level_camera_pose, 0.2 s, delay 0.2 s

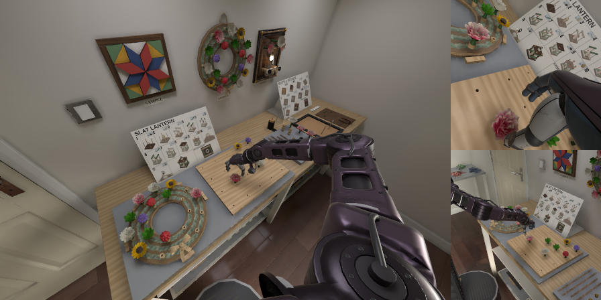R 47 578 450, 0 100 0, -89 0 46, 59, tips 13 3 105, 20 75 105, 5 75 105, -9 34 56, -18 33 51. Base. Head -26 44. Camera 710, 0 70 72, 100 0 0
R512645362500600500411500546059t500500500i500500500m500500500r500500500l500500500 B500500500 E500500

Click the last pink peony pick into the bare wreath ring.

R513647364500600500412500548059t500499500i500499500
